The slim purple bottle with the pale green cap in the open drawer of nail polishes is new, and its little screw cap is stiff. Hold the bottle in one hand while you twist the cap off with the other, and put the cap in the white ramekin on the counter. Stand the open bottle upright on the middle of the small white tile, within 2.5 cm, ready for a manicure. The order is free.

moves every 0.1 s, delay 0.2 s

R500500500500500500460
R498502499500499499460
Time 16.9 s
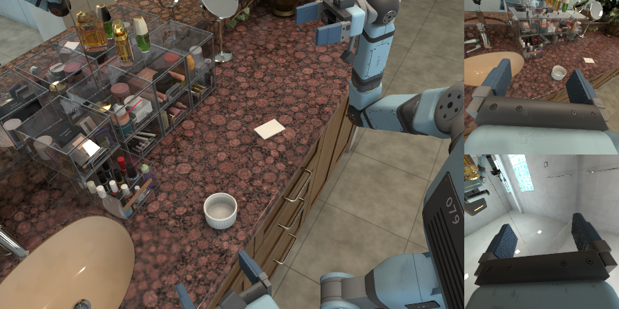C548 R537603435405507470529496405094e601696469 L488634308450514585586503550094e546711226

R494504498500498497460
R487508496501496495460
R480513494501494492468
R472519491501492488500
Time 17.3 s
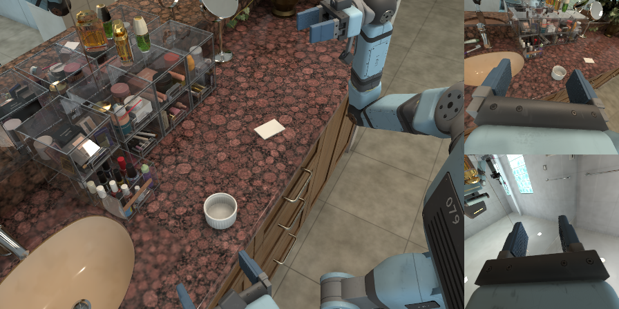C548 R536604434406510468531495405043e601696469 L488634308450514585586503550094e546711226

R465524489502489484500
R461527487504488483500
R459528487505487482500e486476513
R459528487505487482500e479475510
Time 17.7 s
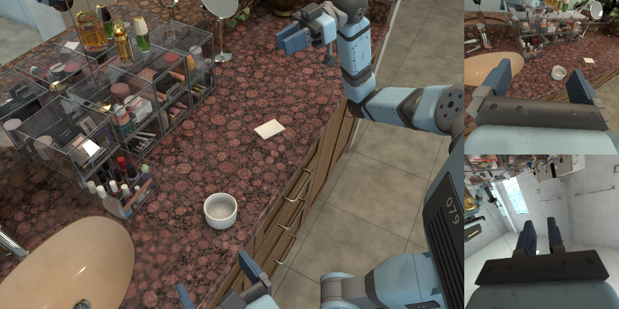C548 R522613430415529456543490410022e600690473 L488634308450514585586503550094e546711226

R459528487506487482500e473476507
R459528488508487483500e466478501
R459528488509487484500e461482494
R459528488509487484500e457485488
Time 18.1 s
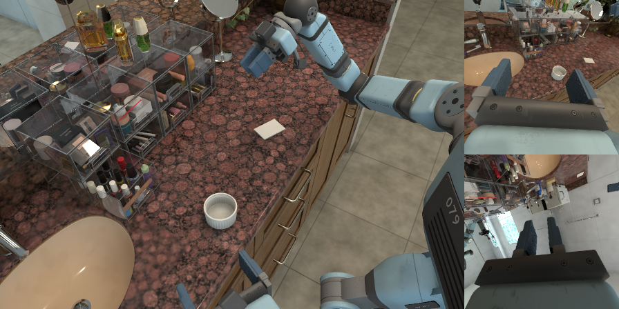C548 R503626424437554445557483419022e592680478 L488634308450514585586503550094e546711226

R459527488510487484500e454486483
R459527488511487484500e454483481
R459527488512486485500e458474485
R459527489512486486500e461467487
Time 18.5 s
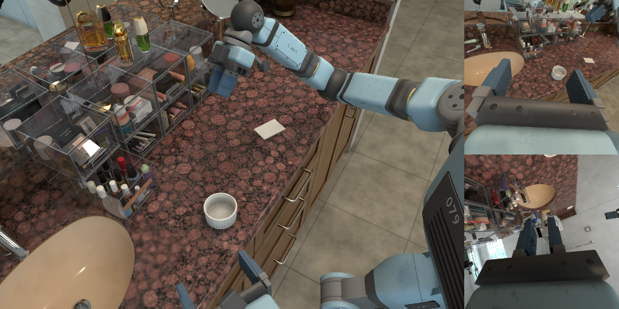C548 R485639420465575444567479429022e573673473 L488634308450514585586503550094e546711226

R459526490513487487500e462461486
R459526490514487488500e462459482
R458525491515487489500e460457475
R458526491515487489500e460457468
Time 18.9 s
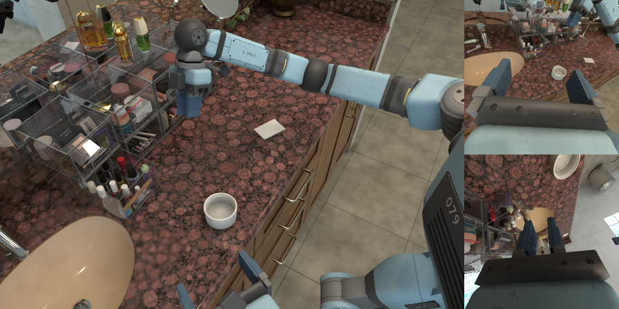C548 R467651415494589455576475440022e555659467 L488634308450514585586503550094e546711226

R458526490516487490500e459458459
R461525491515489492500e462468453
R465524491512491494500e468481450
R471525490508494497500
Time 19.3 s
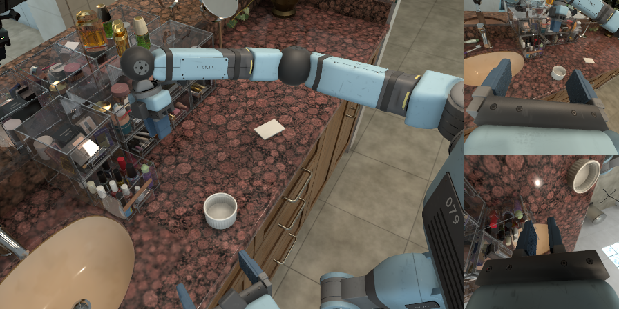C548 R449663411517596477582473450022e537641452 L488634308450514585586503550094e546711226

R475525489
R480521491
R487515493
R494508496
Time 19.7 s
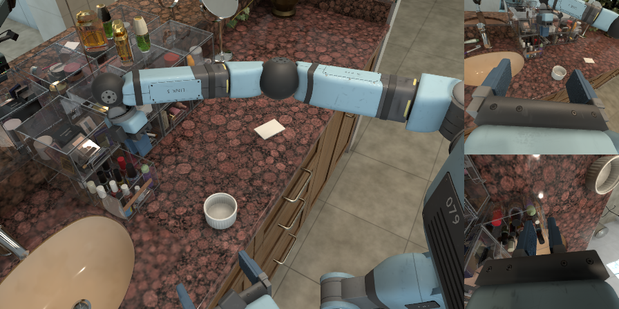C548 R437674408523596487584473453022e525636433 L488634308450514585586503550094e546711226

R498503498
hold
hold
hold
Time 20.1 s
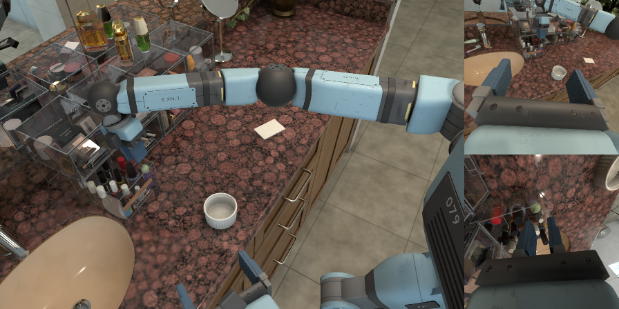C548 R434677406523597487585474453022e523637427 L488634308450514585586503550094e546711226

R500504500
R499510500
R499516500500499500500
R499518500
R499516501
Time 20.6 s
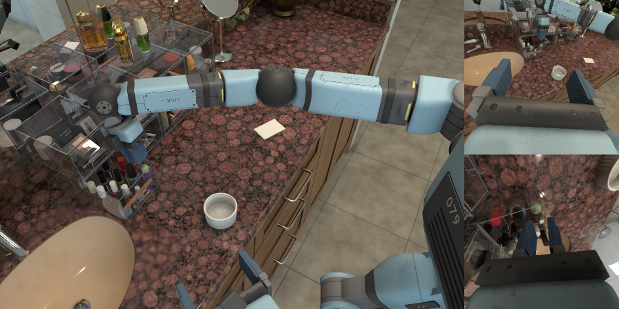C548 R434679406522597487585474453022e523638426 L488634308450514585586503550094e546711226

R500513500
R501510500
R501509500
R501507500
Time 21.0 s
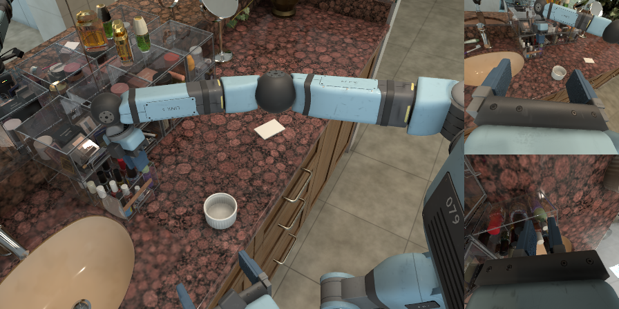C548 R434686406523597487585474454022e523641425 L488634308450514585586503550094e546711226

R501505499
R500503500
hold
hold
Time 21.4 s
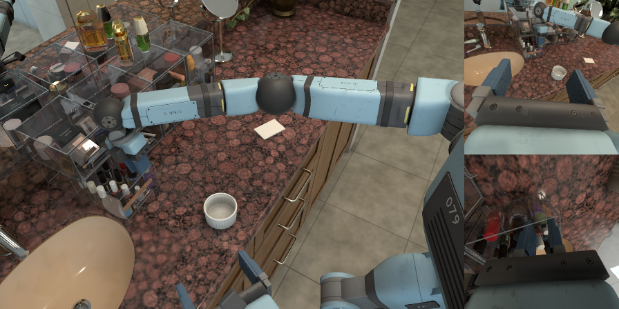C548 R434689406523597488585474454022e523642426 L488634308450514585586503550094e546711226

R500500500500500500491
hold
hold
hold
hold
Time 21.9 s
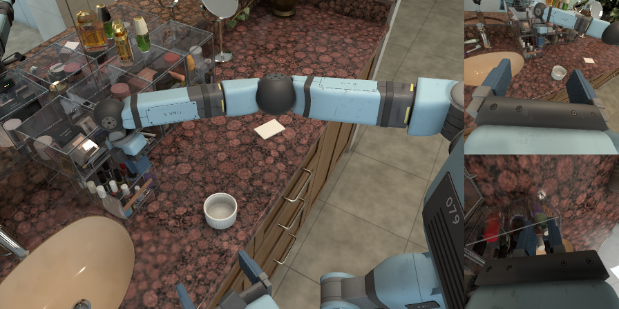C548 R434689406522597488585474454017e523643425 L488634308450514585586503550094e546711226

R500499499500500500496
R500497499
R500494499
R500493500
R499494500
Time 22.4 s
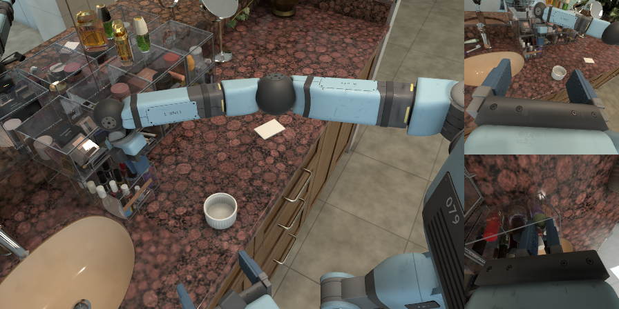C548 R434689406522597488585474454017e523642426 L488634308450514585586503550094e546711226

R499495499
hold
hold
hold
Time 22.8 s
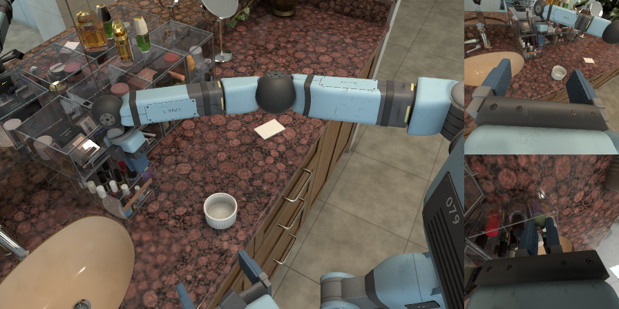C548 R434686406522597488585474454017e523641425 L488634308450514585586503550094e546711226

R500495500500500500490
R500488500
R500477500
R501469500
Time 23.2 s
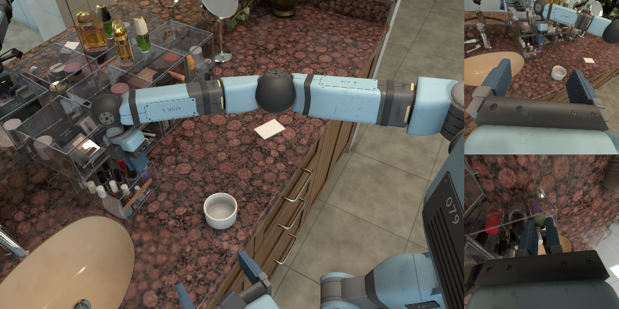C548 R434685406522597488585474454017e523641425 L488634308450514585586503550094e546711226

R500465500
R500464500500501499500
R500467499500508499500
R500472498500514500500
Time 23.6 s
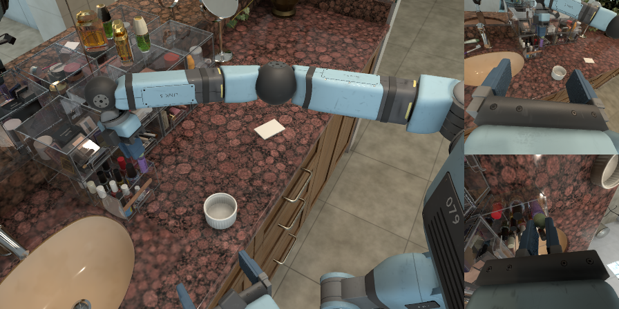C548 R434671406522597488585474454016e522635426 L488634308450514585586503550094e546711226

R502477497500517500500
R505483493500518500500
R509490486500518500500
R513495482500517500500
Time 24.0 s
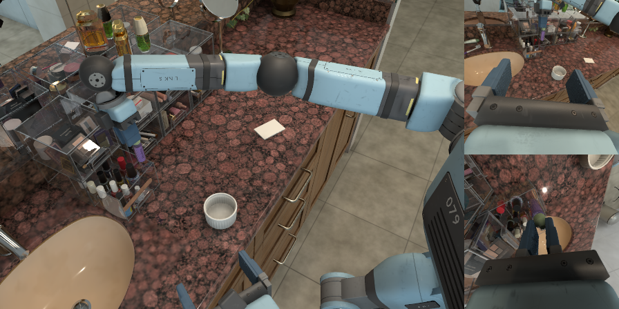C548 R435659404520597483573474437016e523629428 L488634308450514585586503550094e546711226

R515499479500517500500
R516500478500518500500 L500500500500500500460
R516500478499518499500 L500503501500500500460
R516501478499518499500 L501506503501499500460
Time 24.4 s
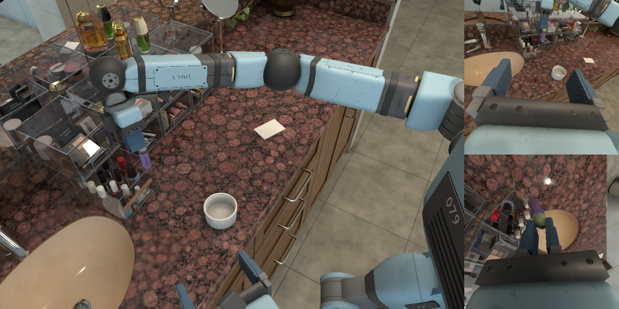C548 R440657396514597479553475419016e526632436 L488634308450514585586503550094e546711226

R516501478500518500500 L501511505501498501467
R516500478500518500500 L502516507501498501500
R516500479499518500500 L503522510502497501500
R515501478499517500500 L503527513503496501500
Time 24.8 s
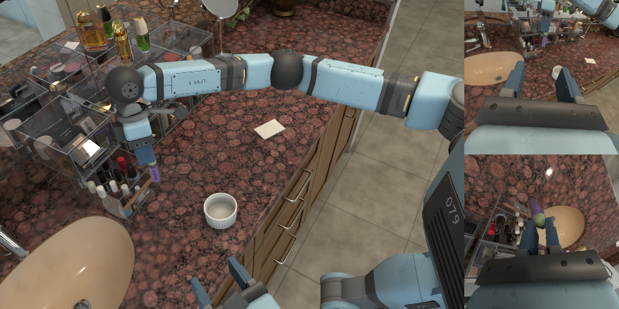C548 R447658386508597476529475408016e530636442 L488638310448513585585503552046e549713227

R515501478500517499500 L503532514503495501500
R515501479500518499500 L503534515503495501500
R516500479500518500500 L504534515503495502500
R516500479500518500500e502506502 L504534516503495502500
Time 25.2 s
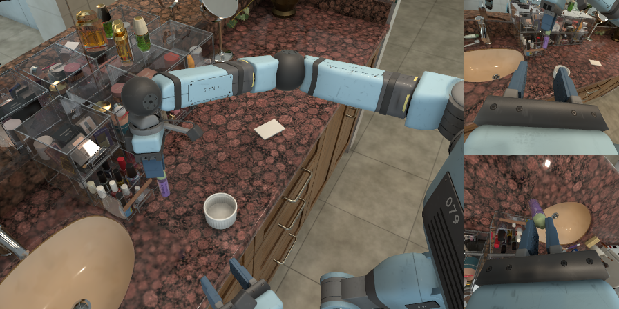C548 R454658376501597474503474403016e532639445 L490651316443509582582502557046e561721231

R516500478500517500500e500506499 L504535515503495501500
R515501478500517500500 L503535516503495501500
R516500478500518500500 L499531518503496501500
R516500479500518499500 L495527521503496501500
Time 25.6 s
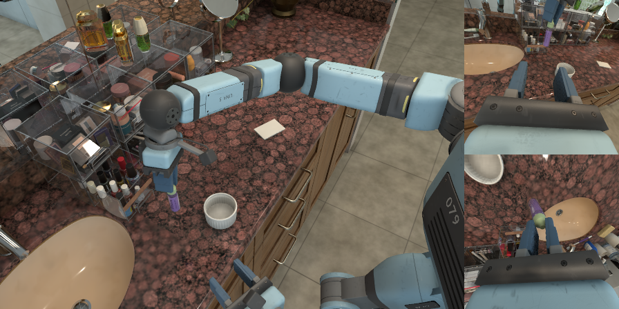C548 R461658367494597475477474406016e532641446 L491666323437503577577501563046e577729237

R515501479499517499500 L487516522
R515501479499517500500 L482506523e485496514
R516501479500518500500 L482501520e476494504
R516501479500518500500 L485500516500500500496e480495505
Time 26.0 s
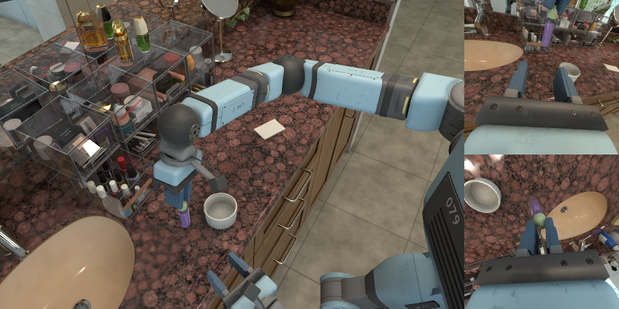C548 R468658357488597477452474416016e532642444 L488675332433500574574500567046e585732246

R515500480500517500500 L486500514e485496510
R514500482500515500500 L487499515e487496511
R510500487500511499500 L487500515e484495507
R507500491500507499500 L488500513e485495506
